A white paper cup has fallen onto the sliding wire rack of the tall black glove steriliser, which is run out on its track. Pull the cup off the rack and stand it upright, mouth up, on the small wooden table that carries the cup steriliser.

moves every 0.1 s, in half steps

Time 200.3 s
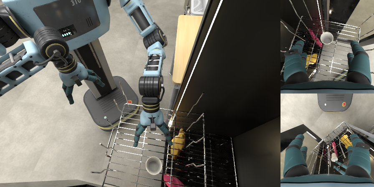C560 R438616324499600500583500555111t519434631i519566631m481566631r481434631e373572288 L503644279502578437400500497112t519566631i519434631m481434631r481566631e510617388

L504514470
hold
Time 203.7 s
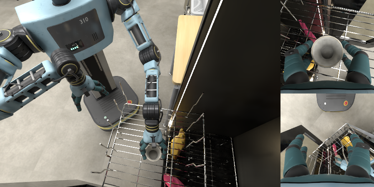C560 R438634324500600501583500555111t519434631i519566631m481566631r481434631e372589288 L503680273502577436400500497064t519539631i519459631m481459631r481541632e504636385

Lt500488500i500511500m500511500r500489500
Lt500493500i500512500m500512500r500488500
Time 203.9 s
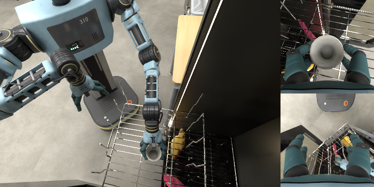C560 R438634324500600501583500555111t519434631i519566631m481566631r481434631e372589288 L503681273502577436400500497053t519533632i519464632m481465632r481535632e504636385

Lt500499499i500503499m500502499r500498499
Lt500497499i500505499m500504499r500497499
Lm500503499
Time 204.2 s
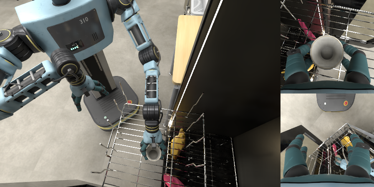C560 R438634324500600501583500555111t519434631i519566631m481566631r481434631e372589288 L504681273502577436400500497050t519532631i519466631m481467631r481534631e504636385

Lr500496499
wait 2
L499480512
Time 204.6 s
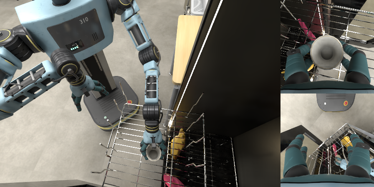C560 R438634324500600501583500555111t519434631i519566631m481566631r481434631e372589288 L504681273502577436400500497050t519532631i519466631m481467631r481533631e504636385

L499462522
L500442534e529502530
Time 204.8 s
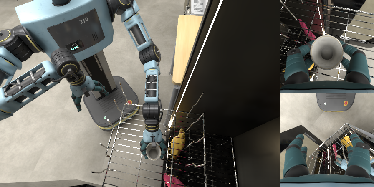C560 R438634324500600501583500555111t519434631i519566631m481566631r481434631e372589288 L503679274502577436400500497049t519532631i519466631m481467631r481533631e505636386

L499438538
L498452532500502500500
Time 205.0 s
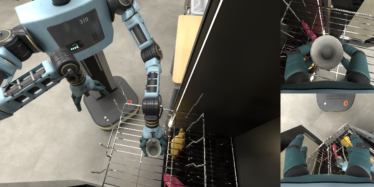C560 R438634324500600501583500555111t519434631i519566631m481566631r481434631e372589288 L503674277502577436400500497049t519532631i519466631m481467631r481533631e507636389

hold
hold
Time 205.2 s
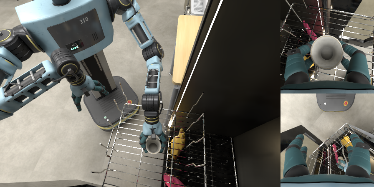C560 R438634324500600501583500555111t519434631i519566631m481566631r481434631e372589288 L503671279502577436400500498049t519532631i519466631m481467631r481533631e509636390

hold
hold
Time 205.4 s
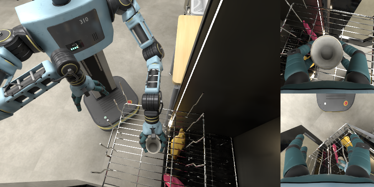C560 R438634324500600501583500555111t519434631i519566631m481566631r481434631e372589288 L503671279502577436400500498049t519531631i519466631m481467631r481533631e509636390

L499472522
L499446546500504500500
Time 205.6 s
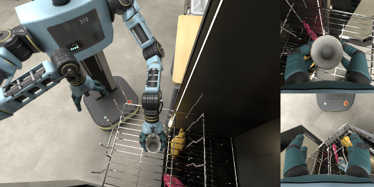C560 R438634324500600501583500555111t519434631i519566631m481566631r481434631e372589288 L503669281501577436400500498049t519531631i519467631m481467631r481533631e509636391

L497420572500508500500
L499414591500512500500
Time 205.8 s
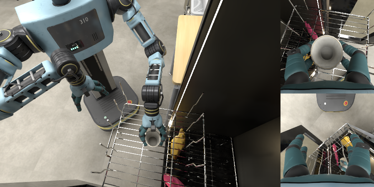C560 R438634324500600501583500555111t519434631i519566631m481566631r481434631e372589288 L503662287500577436400500500048t519531631i519467631m481467631r481533631e512637395

L500414605500514500500e551490575
L500422615500516500500
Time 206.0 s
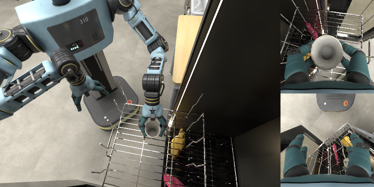C560 R438634324500600501583500555111t519434631i519566631m481566631r481434631e372589288 L503655295498576435400500504048t519531631i519467631m481467631r481533631e516637401

L501432623500518500500
L503440629502522500500
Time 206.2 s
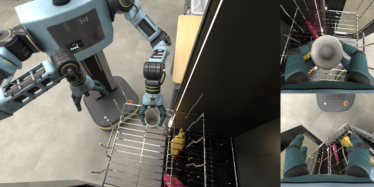C560 R438634324500600501583500555111t519434631i519566631m481566631r481434631e372589288 L503650305495576435400501509048t519531631i519467631m481467631r481533631e520635409

L506450634502522500500
L510458636502522500500
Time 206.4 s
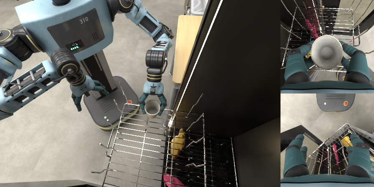C560 R438634324500600501583500555111t519434631i519566631m481566631r481434631e372589288 L504646316491576436401500515048t519531631i519467631m481467631r481533631e524633418

L516466637502522502500
L524472636502522500500
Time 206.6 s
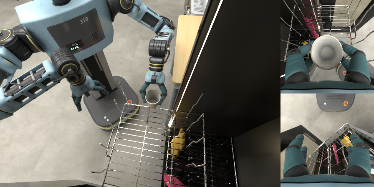C560 R438634324500600501583500555111t519434631i519566631m481566631r481434631e372589288 L505643327487576437402500521048t519531631i519467631m481467631r481533631e527629429

L534480633502520500500
L541484626502518500500e500400649
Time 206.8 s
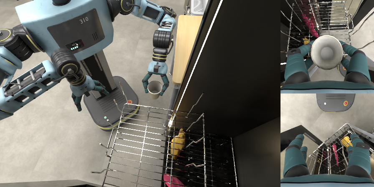C560 R438634324500600501583500555111t519434631i519566631m481566631r481434631e372589288 L508641338483576437403500526048t519531631i519467631m481467631r481533631e529622442

L554488617502516500500e463452626
L569492611502516500500e434506601
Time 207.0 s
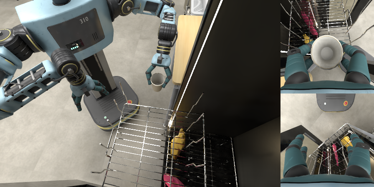C560 R438634324500600501583500555111t519434631i519566631m481566631r481434631e372589288 L512640348480576438405500530048t519531631i519467631m481467631r481533631e527615454

L588496607500512498500r500498500
L601498601500510498500
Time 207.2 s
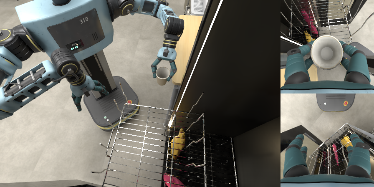C560 R438634324500600501583500555111t519434631i519566631m481566631r481434631e372589288 L520640356478576439406500534048t519531631i519467631m481467631r481533631e520619461

L610502594
L613504584502506498500
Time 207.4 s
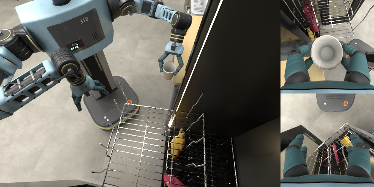C560 R438634324500600501583500555111t519434631i519566631m481566631r481434631e372589288 L529640364477576439407500536048t519531631i519467631m481467631r481533631e515622464

L616512576
L616518570502504498500
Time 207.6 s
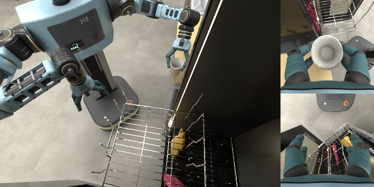C560 R438634324500600501583500555111t519434631i519566631m481566631r481434631e372589288 L538641370476576440407500537048t519531631i519467631m481467631r481533631e513622465

L604528559
L587534549502502500500
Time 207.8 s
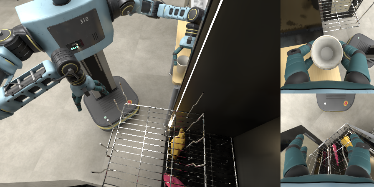C560 R438634324500600501583500555111t519434631i519566631m481566631r481434631e372589288 L547643375475576440408500538048t519531631i519467631m481467631r481533631e514622465

L562540534
L544542523
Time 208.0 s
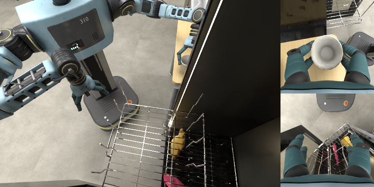C560 R438634324500600500583500555111t519434631i519566631m481566631r481434631e372589288 L552647378474576440408499539048t519531631i519467631m481467631r481533631e514622464

L525540513e502496500
L511532507
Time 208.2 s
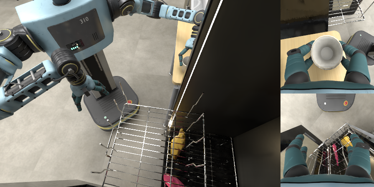C560 R438634324499600500583500555111t519434631i519566631m481566631r481434631e372589288 L554650379474576441408499539048t519531631i519467631m481467631r481533631e515622464

L504522502500500498500
L500510502
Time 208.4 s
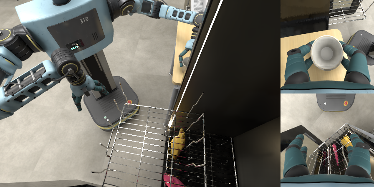C560 R438634324499600500583500555111t519434631i519566631m481566631r481434631e372589288 L555652379475576441408499539047t519531631i519468631m481467631r481532631e514622464

Li500502500m500503500
Lt500495499i500505499m500506499r500494499
hold
Lr500494500
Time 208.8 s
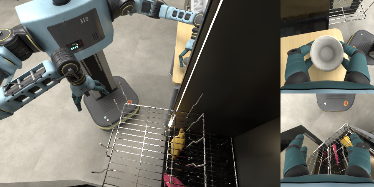C560 R438634324499600500583500555111t519434631i519566631m481566631r481434631e372589288 L555652379475577441408500539044t519529630i519469630m481468631r481531631e514622464

Li500504500r500495500
hold
L496498500t500497500
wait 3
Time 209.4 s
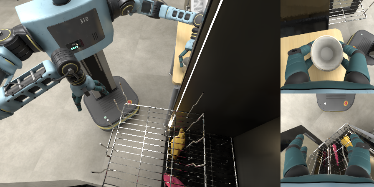C560 R438634324499600500583500555111t519434631i519566631m481566631r481434631e372589288 L555652379475577441408500539043t519529631i519469631m481469631r481531631e514622464

Lt500499500i500502500m500503500r500498500
Lt500500499i500501500m500501500r500499500
Lt500502500i500498500m500498500r500502500
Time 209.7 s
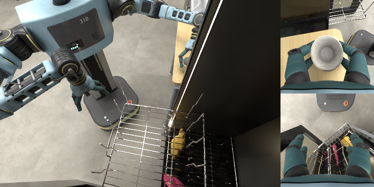C560 R438634324499600500583500555111t519434631i519566631m481566631r481434631e372589288 L555652379475577441408500539044t519529630i519469631m481468631r481531631e514622464

Lt500504500i500496500m500496500r500504500
Lt500511500i500490500m500490500r500510500
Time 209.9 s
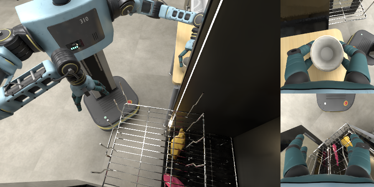C560 R438634324499600500583500555111t519434631i519566631m481566631r481434631e372589288 L555652379475577441408500539049t519532631i519467631m481466631r481534631e514622464

Lt500522500i500478500m500479500r500521500
Li500481500m500482500r500518500
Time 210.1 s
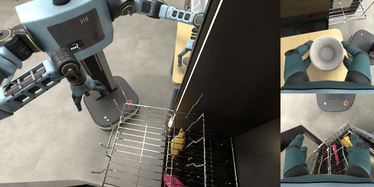C560 R438634324499600500583500555111t519434631i519566631m481566631r481434631e372589288 L555652379475577441408500539074t519545631i519455631m481455631r481545632e514622464

Lt500512500m500488500
Li500495500
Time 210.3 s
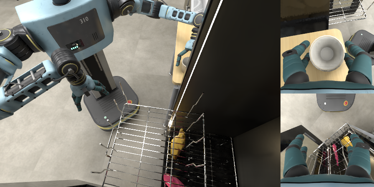C560 R438634324499600500583500555111t519434631i519566631m481566631r481434631e372589288 L555652379475577441408500539088t519552631i519448631m481448631r481552631e514622464

hold
L501488506
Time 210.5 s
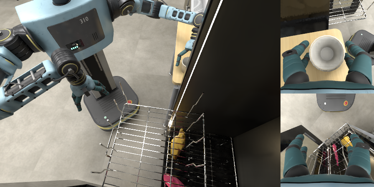C560 R438634324499600500583500555111t519434631i519566631m481566631r481434631e372589288 L555652379475577441408500539090t519553631i519447631m481447631r481553631e514622464

L506466521
L514442538
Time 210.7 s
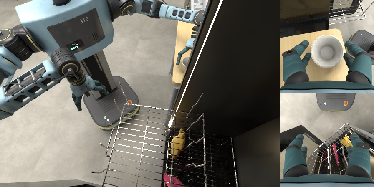C560 R438634324499600501583500555111t519434631i519566631m481566631r481434631e372589288 L555649380475576441408500539090t519553631i519447631m481447631r481553631e514622464

L520422555
L524412565
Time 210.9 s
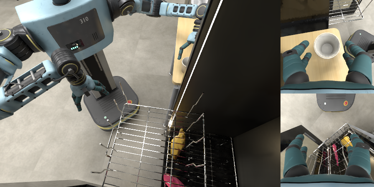C560 R438634324499600501583500555111t519434631i519566631m481566631r481434631e372589288 L557643385475576440408500538090t519553631i519447631m481447631r481553631e514621465

L528406572
L528410572
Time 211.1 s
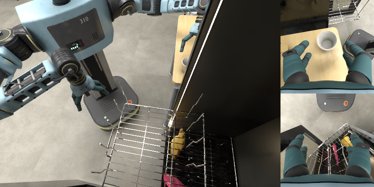C560 R438634324499600501583500555111t519434631i519566631m481566631r481434631e372589288 L560635391475576440408500538090t519553631i519447631m481447631r481553631e515620466

L526416568
L520434555
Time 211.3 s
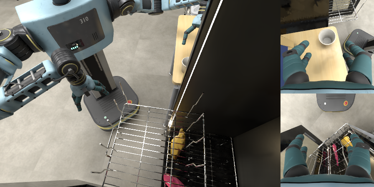C560 R438634324499600501583500555111t519434631i519566631m481566631r481434631e372589288 L562629396475576440408500538090t519553631i519447631m481447631r481553631e516618466

L512458534
hold
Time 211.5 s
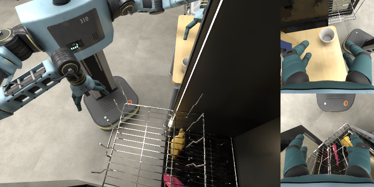C560 R438634324499600501583500555111t519434631i519566631m481566631r481434631e372589288 L563626399475576440408500538090t519553631i519447631m481447631r481553631e517617466

hold
hold
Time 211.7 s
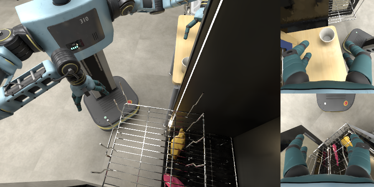C560 R438634324499600501583500555111t519434631i519566631m481566631r481434631e372589288 L563625399475576441408500539090t519553631i519447631m481447631r481553631e517616466

hold
hold
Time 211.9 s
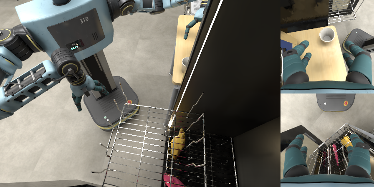C560 R438634324499600500583500555111t519434631i519566631m481566631r481434631e372589288 L563625399475577441408500539090t519553631i519447631m481447631r481553631e517616466

hold
hold
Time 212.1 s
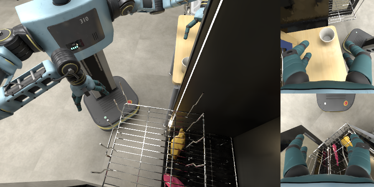C560 R438634324499600500583500555111t519434631i519566631m481566631r481434631e372589288 L563625399475577441408500539090t519553631i519447631m481447631r481553631e517616466

hold
hold
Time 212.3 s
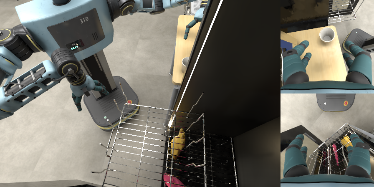C560 R438634324499600500583500555111t519434631i519566631m481566631r481434631e372589288 L563625399475577441408500539090t519553631i519447631m481447631r481553631e517616466

done
